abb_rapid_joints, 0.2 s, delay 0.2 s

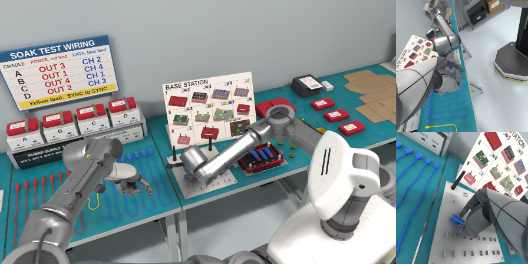R joints 83 25 -88 100 52 -97 126, 650 21 27, 0 0 -100, 85 -52 0, 13, tips 15 30 134, 16 71 136, 7 47 80, -11 43 71. L joints 115 91 -103 118 134 -63 -49, 512 322 231, 0 14 -99, -6 99 14, 0, tips 27 -85 102, 31 -119 131, 6 -44 70, -11 -41 63. Torso joints 625. Base. Camera -113 455 998, 65 -40 -65, -54 -84 -1
T_ROB_R: MoveAbsJ [82.6,25.0,-88.1,100.4,51.9,-96.6,126.3], vmax, fine, tool0;
T_ROB_R: g_MoveTo 13.2;
T_ROB_R: Set_thumb [15.1,29.7,133.9];
T_ROB_R: Set_index [16.2,71.1,135.6];
T_ROB_R: Set_middle [7.1,47.0,80.2];
T_ROB_R: Set_ring [-10.7,43.4,71.1];
T_ROB_L: MoveAbsJ [114.5,91.0,-103.4,117.6,133.9,-63.3,-49.1], vmax, fine, tool0;
T_ROB_L: g_MoveTo 0.0;
T_ROB_L: Set_thumb [27.2,-85.3,102.3];
T_ROB_L: Set_index [31.2,-118.8,130.9];
T_ROB_L: Set_middle [5.6,-43.6,70.3];
T_ROB_L: Set_ring [-10.6,-41.1,63.3];
Set_torso [624.9];
Set_base [0.0,0.0,0.0];

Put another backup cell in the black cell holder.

T_ROB_R: MoveAbsJ [82.1,24.9,-88.4,100.3,51.3,-96.3,126.4], vmax, fine, tool0;
T_ROB_R: g_MoveTo 9.7;
T_ROB_R: Set_thumb [15.1,32.7,133.9];
T_ROB_R: Set_index [16.2,66.8,135.6];
T_ROB_R: Set_middle [7.1,47.1,80.4];
T_ROB_R: Set_ring [-10.8,43.0,71.4];
T_ROB_L: Set_thumb [27.3,-85.5,102.6];
T_ROB_L: Set_index [31.2,-119.0,130.9];
T_ROB_L: Set_middle [6.3,-43.3,69.6];
T_ROB_L: Set_ring [-10.5,-40.2,64.1];
